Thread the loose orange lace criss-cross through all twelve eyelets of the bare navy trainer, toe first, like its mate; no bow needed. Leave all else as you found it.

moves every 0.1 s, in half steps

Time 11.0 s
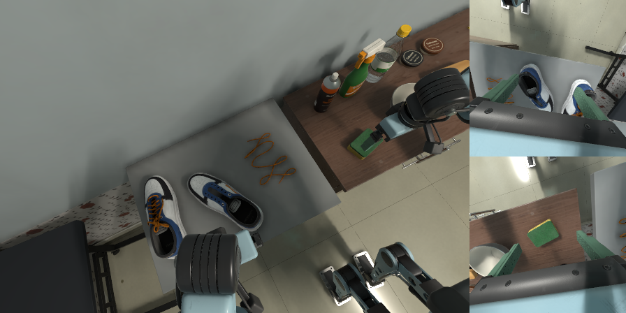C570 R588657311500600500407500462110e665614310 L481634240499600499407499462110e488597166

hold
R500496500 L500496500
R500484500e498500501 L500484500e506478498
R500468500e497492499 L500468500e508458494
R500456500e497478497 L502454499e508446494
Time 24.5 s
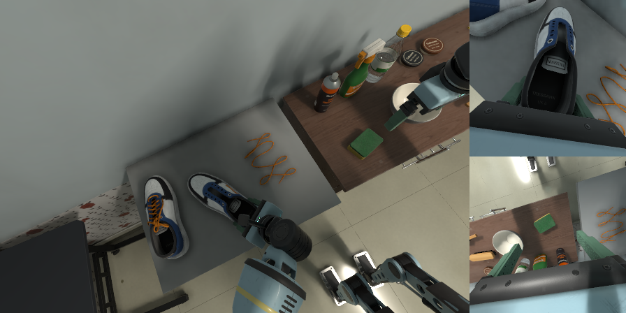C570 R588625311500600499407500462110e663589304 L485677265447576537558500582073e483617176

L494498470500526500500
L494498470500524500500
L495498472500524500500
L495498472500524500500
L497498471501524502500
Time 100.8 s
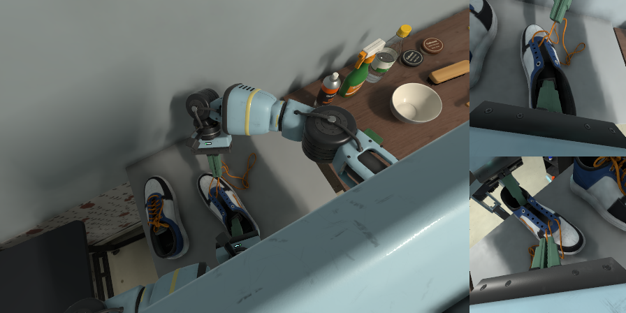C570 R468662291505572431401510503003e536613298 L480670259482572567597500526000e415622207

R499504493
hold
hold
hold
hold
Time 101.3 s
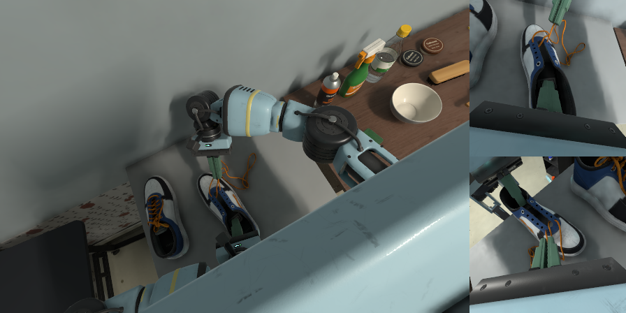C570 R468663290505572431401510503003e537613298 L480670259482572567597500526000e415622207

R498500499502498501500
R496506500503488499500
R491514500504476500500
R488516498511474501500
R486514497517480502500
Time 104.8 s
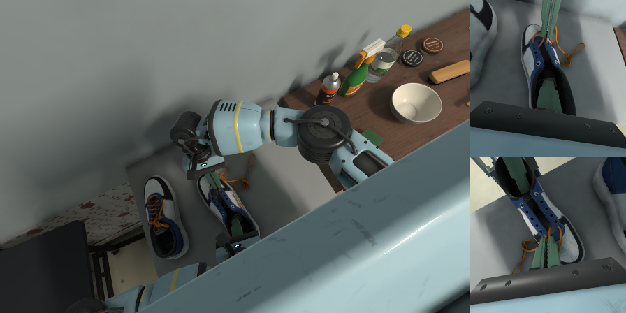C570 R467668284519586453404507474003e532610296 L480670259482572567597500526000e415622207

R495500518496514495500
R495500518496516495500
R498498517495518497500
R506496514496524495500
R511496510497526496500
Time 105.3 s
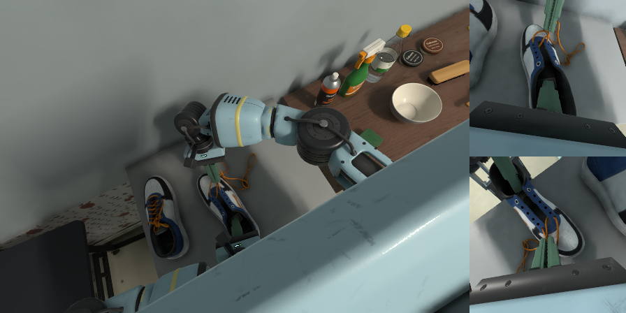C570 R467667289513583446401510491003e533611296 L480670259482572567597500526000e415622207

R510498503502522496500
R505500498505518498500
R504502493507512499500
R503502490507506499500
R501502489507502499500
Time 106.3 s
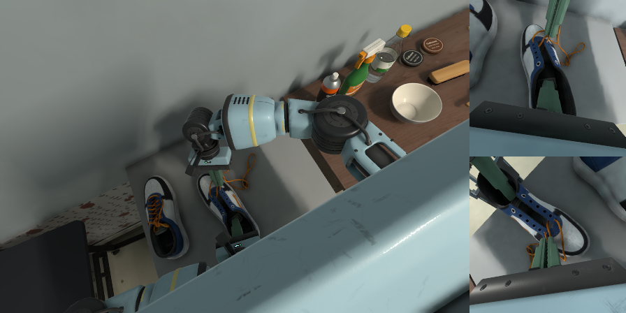C570 R469668286507588452401512506003e540609301 L480670259482572567597500526000e415622207

hold
hold
hold
hold
R499500497
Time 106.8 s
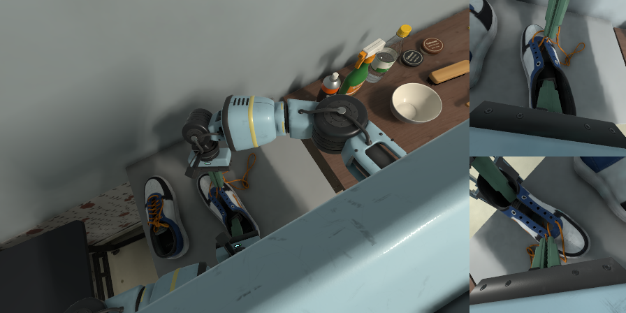C570 R469668285508588453401512506003e540609301 L480670259482572567597500526000e415622207

R498500495 L500498500500498500500
R500500496 L502486496500496500500e504490509
L507472490500496500500e507486513
L513472484e509488514
L514484482e511482519
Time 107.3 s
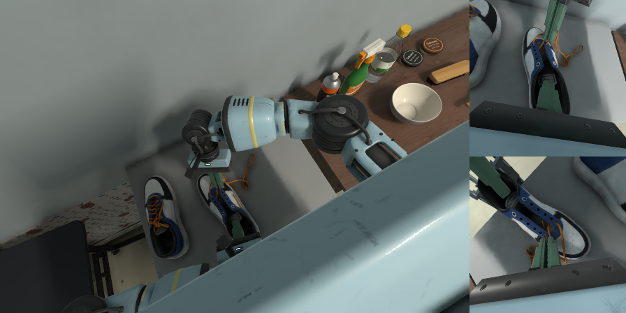C570 R469668284508588453401512506003e541609301 L482665257480572566596500528000e416620209

L513502484e512480520
L510518489e511494513
L505526496e507508504
L497530501e502514496
L490520511e495506493
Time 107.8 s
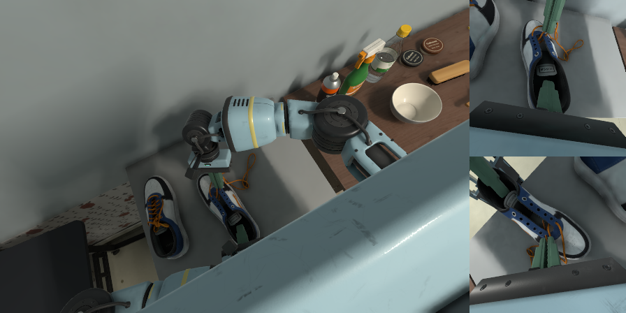C570 R469668284508588453401512506003e540609301 L483669255480572567596500528000e418619211

L486512515e491498491
L485504517e491494491
L487494516e492488494
L493482510
L496474507
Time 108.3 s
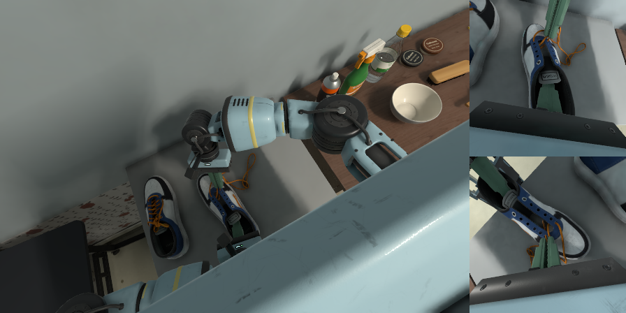C570 R469668284508588453401512506003e540609301 L480669258480572566596500529000e416617210

L498480504
hold
hold
hold
L500506500
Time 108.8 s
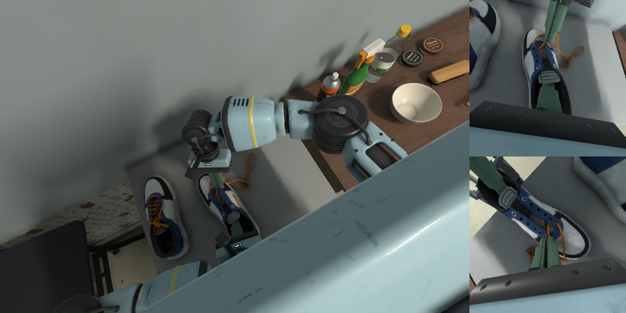C570 R469668284508588453401512506003e540609301 L480666259480572566596500528000e416615210

R500500500500498500500 L501512498
R497500501499488502500 L502514496
R497502501498474504500 L503514495
R497502501497468505500
R496502498497470505500
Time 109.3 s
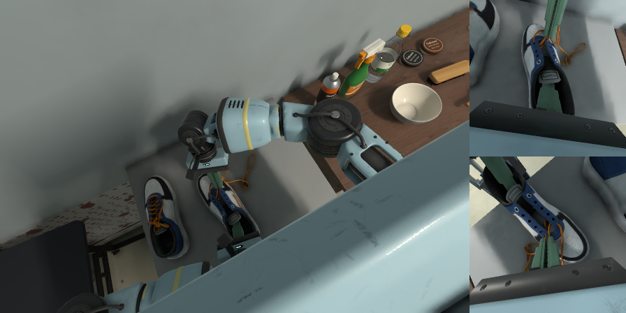C570 R468668284512587453401510494003e537609299 L481669258480572566596500528000e416618210

R499500497498482504500
hold
L501494503
L498488504
L497486505
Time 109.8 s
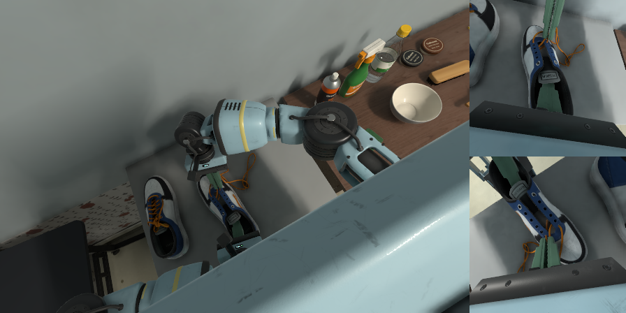C570 R468668284515587453402508483003e536609298 L481668258480572566596500528000e416617210

L496488503
hold
L499498502
hold
hold
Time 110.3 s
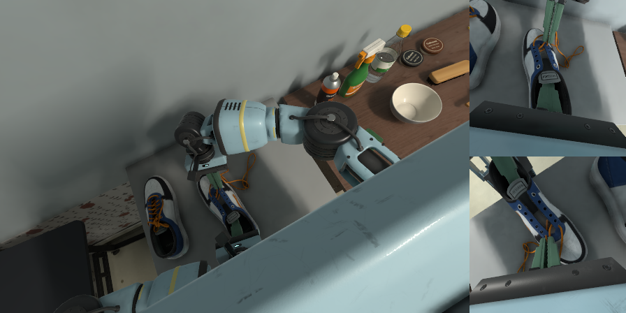C570 R468668284515587453402508483003e536609298 L480666259480572566596500528000e416616210

hold
L501506498
R499500502 L502512496
R497502505498496499500 L503516495
R496502507498492499500 L505516496e505506503
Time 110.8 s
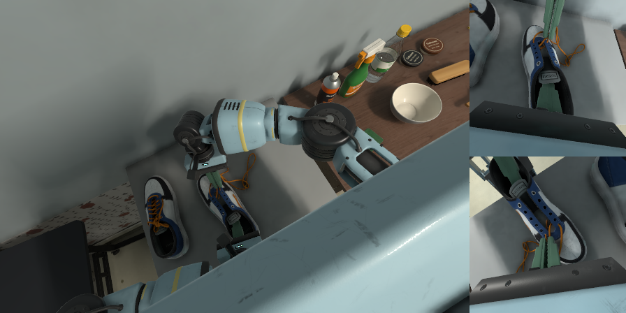C570 R468668285516587453402508481003e535610298 L481669258480572566596500528000e416617209

R496502507499490502500 L502510496e504500505
R496502503499490502500
R501500498
R502498492
hold
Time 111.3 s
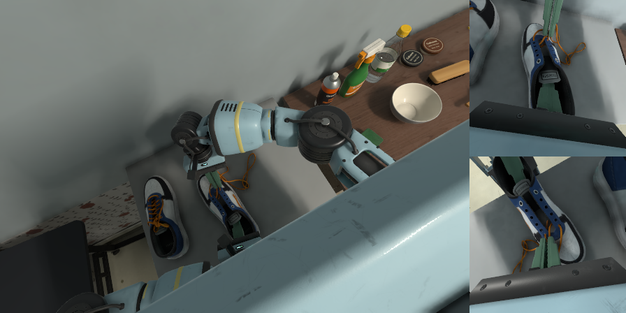C570 R468668285518587454403507476003e533610296 L481670258480572566596500528000e417617210

hold
L499494502
L497488505
L497484505
L497486505
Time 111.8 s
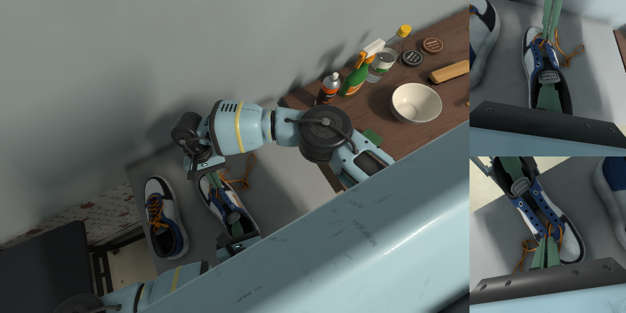C570 R468668285518587454403507476003e533610297 L480667259480572566596500528000e416616210

L498490504
hold
hold
hold
R500500500502500501510
hold
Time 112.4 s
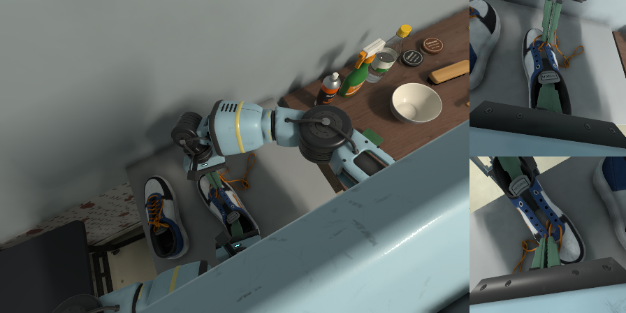C570 R468668284518587454403507476009e533610297 L480666259480572566596500528000e416615210

R500500500500500500500
hold
R499494502498502499500
R496484503498506499500
R495480502495516497500
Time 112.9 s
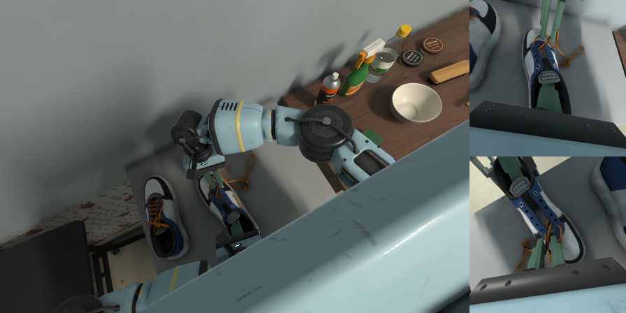C570 R467667285517587453403507478013e533609297 L480666259480572566596500528000e416615210

R496486498491526495500
R500492496489534495500
R499494493488536494500
R500494491488536494500
R501496489488536494500
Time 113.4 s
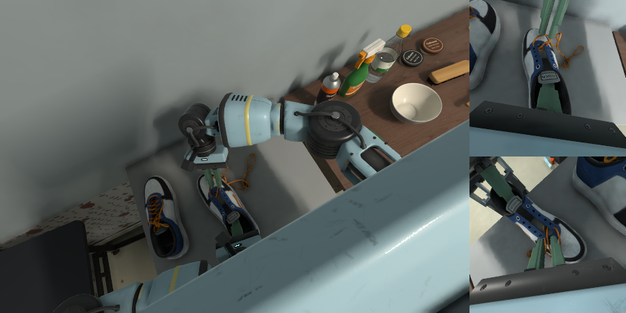C570 R467664283507581441401512506013e538611300 L480666259480572566596500528000e416615210

R501496489488536494500
R501496489488536494500e536504517
R501494489488536494500
R501496489489536495500
R502498488489536495500
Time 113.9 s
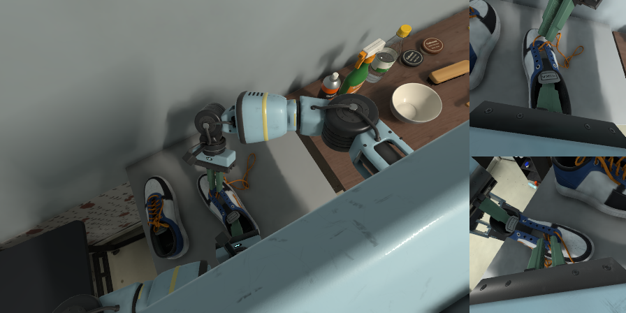C570 R467663281490574434409520536013e548613304 L480666259480572566596500528000e416615210

R502496488488536494500
R501496489488536494500
R501498489488536494500
R502498488488536494500
R501498489487536495500
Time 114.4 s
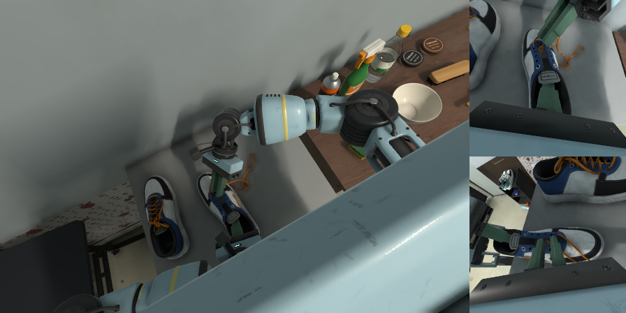C570 R468662277472568432428531561013e560615307 L480666259480572566596500528000e416615210

R499500488488530496500
R498504486493522496500
R497506487496514498500
R498504495498506499500
hold
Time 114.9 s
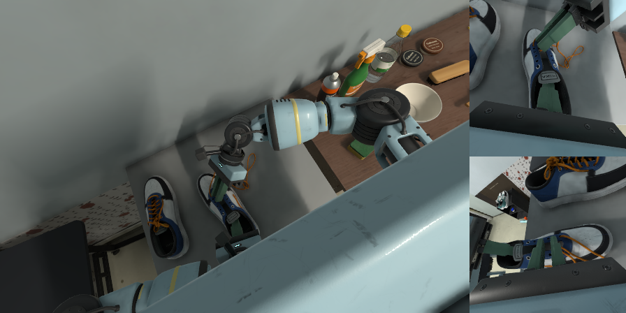C570 R467663274462565434441537571013e565617308 L480666259480572566596500528000e416615210

hold
hold
R500504500
R501508498
R499510497
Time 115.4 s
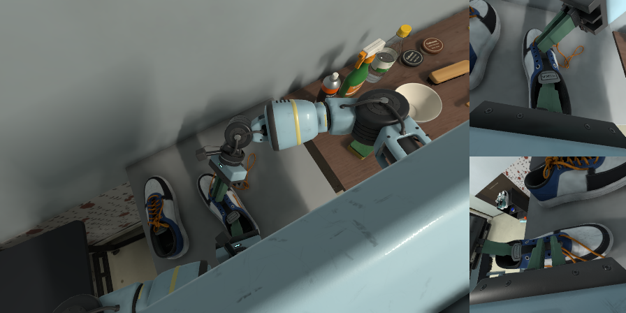C570 R467664274462565434441537571013e565617308 L480666259480572566596500528000e416615210

R497508501
R497508505
R497508505
R499508502
R500508500
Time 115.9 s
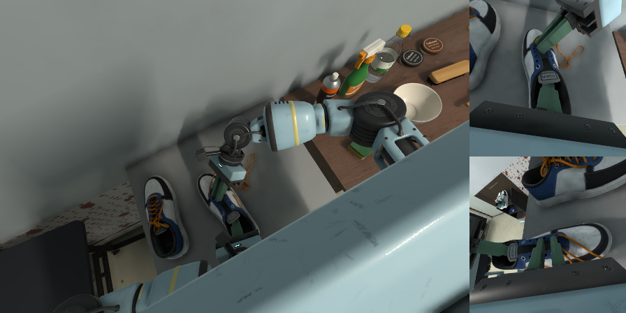C570 R467666275462565434440537571013e564618308 L480666259480572566596500528000e416615210

R500500500
R499500502
hold
hold
hold
hold
